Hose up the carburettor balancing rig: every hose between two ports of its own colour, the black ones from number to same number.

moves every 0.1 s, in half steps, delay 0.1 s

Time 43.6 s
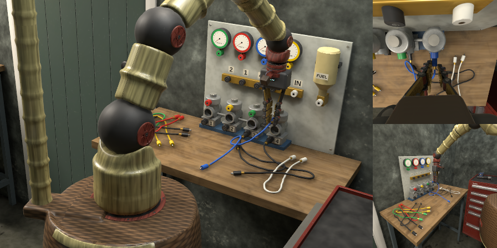C523 R580654626503600505585500447018e519530552

hold
R498498501
R495478489498500501500
R492456475
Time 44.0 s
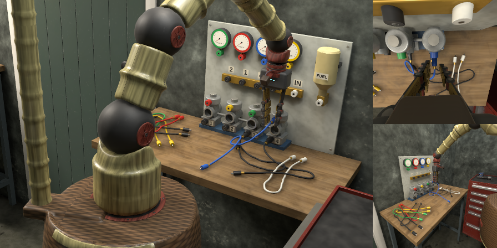C523 R580654626503600505585500447026e520530553

R504446460500502500500
R524456450500504500497
R544492445500508500500
R553528449498510501500
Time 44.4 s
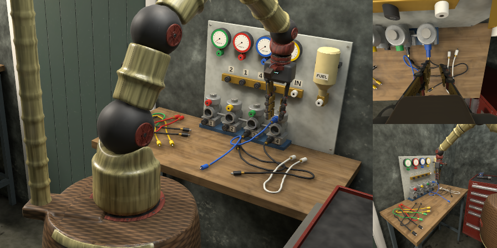C523 R582645618503600505584500446026e518525547

R548566453498512501500
R541582460498512501500
R527580470500510500500
R516564483
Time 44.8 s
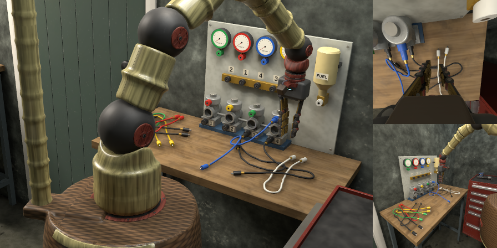C523 R592659609502600504579501439023e526530546

R507544494
R502532499499500498500
R503518503
R501508504
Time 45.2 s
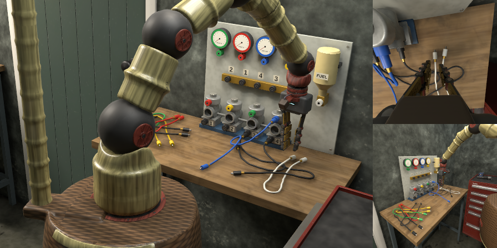C523 R594669608502600504578501438023e530536548

hold
hold
hold
hold
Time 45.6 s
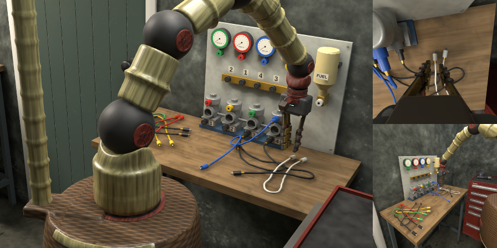C523 R595669609503600504578500438023e531537549

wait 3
R501522502502502499500
R505548505501502498500
R505556505
R503540503
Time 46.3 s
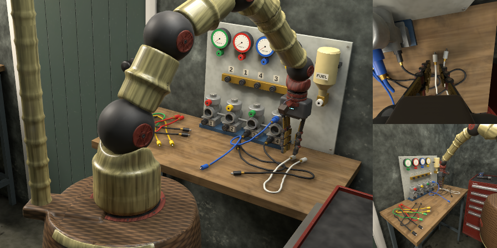C523 R595674609503600504578500437023e532539551

R498518501
hold
hold
R498496499500500500477
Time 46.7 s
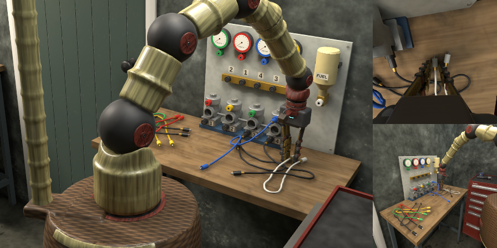C523 R596680610504600504578500437023e534543552

R499498498
hold
hold
hold
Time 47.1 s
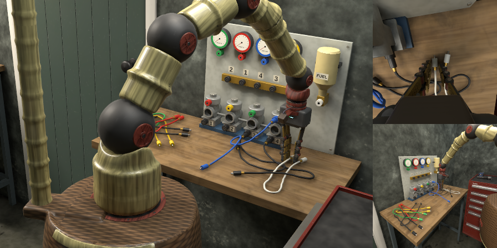C523 R596680610503600504578500437021e534543552

hold
hold
hold
hold
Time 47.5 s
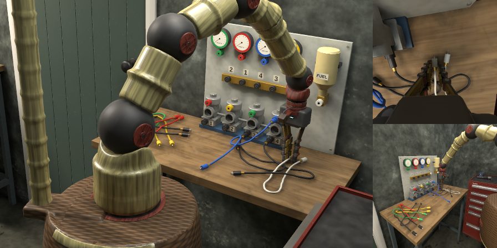C523 R596680610503600504578500437013e534543552

hold
hold
hold
R496476499
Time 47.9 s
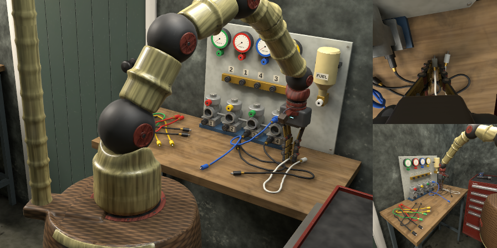C523 R596680610503600504578500437013e534543552

R496452499502500499500
R490422503503498497500
R485408504505496497500
R477392514507494494500
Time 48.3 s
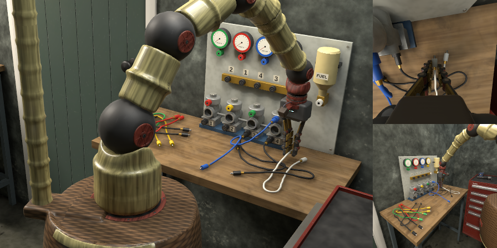C523 R596673610504600505578500438013e531538550

R471384522509490494500
R468378527511488493500
R468382529513488493500
R478394535511492493500
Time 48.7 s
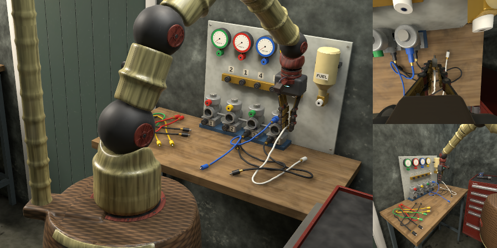C523 R590651614509599512582500442013e521526543

R489416538507494496500
R505448544504496499500
R515474544
R518492537
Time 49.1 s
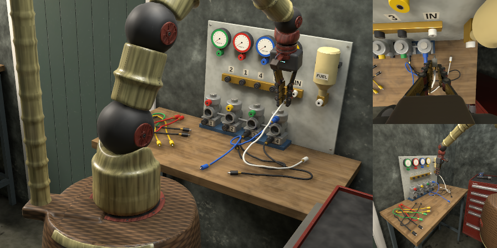C523 R588633622511598518584500446013e515520541

R515494527
R508494516
R504494509
R501496504
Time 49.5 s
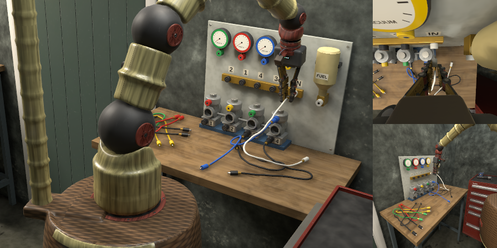C523 R592633628511598518585500447013e518523545

R501498502
hold
hold
hold
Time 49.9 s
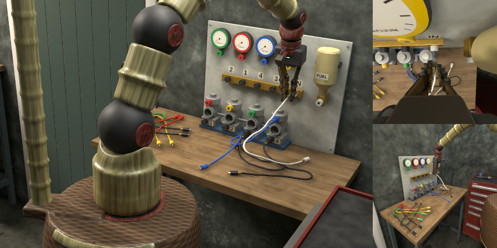C523 R593633629511598518585500447013e518524546

hold
hold
hold
hold
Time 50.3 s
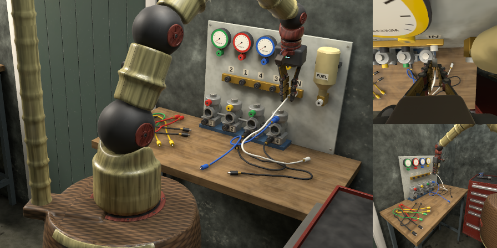C523 R592633629511598518585500447013e518524546

hold
hold
hold
hold
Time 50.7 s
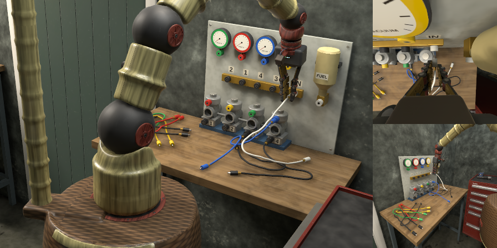C523 R593633629511598518585500447013e518524546

hold
hold
hold
hold
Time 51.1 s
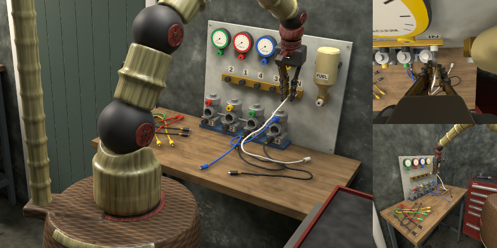C523 R593633629511598518585500447013e518524546

hold
R498496499
R501496504
R504496507
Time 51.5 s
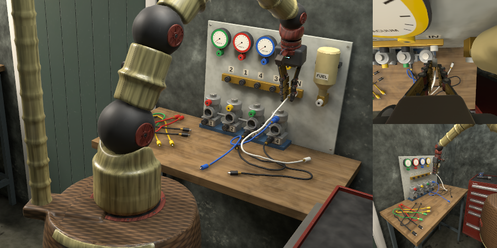C523 R593633629511598518585500447013e518524546

R505496511
R505494513502500499500
R508494516503500497500
R511492518505500497500
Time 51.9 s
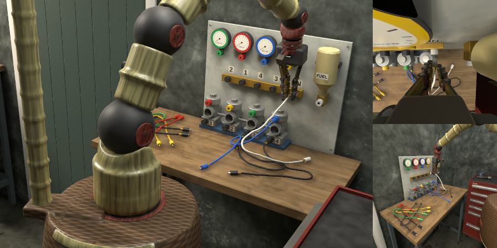C523 R594633632511598518585500447013e520525547

R514490521
R517488527507500494500
R518488528509500494500
R518488530
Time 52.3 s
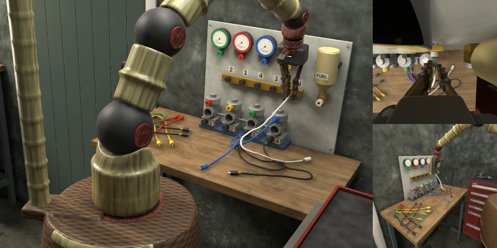C523 R595633633511598518585501447013e521528549

R520488530
hold
hold
hold
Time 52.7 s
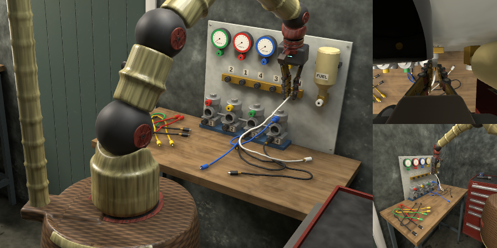C523 R595633634511598518585501447013e522529550

hold
R514486523509500494500
hold
hold
